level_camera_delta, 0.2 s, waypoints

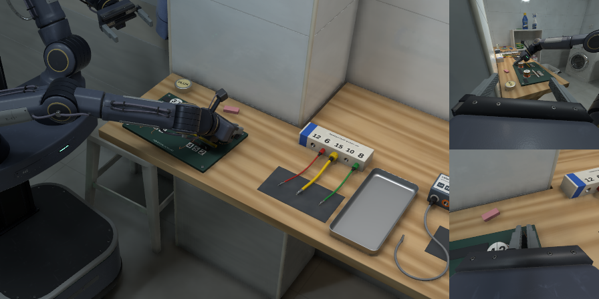R 64 1223 1457, 59 59 55, 68 -1 -73, 10. L -250 1104 1769, 58 7 -81, -81 12 -57, 110. Camera 2099, 2 67 75, 100 -3 0

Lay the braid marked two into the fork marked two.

R500500500500500500497 L500500500500500500500
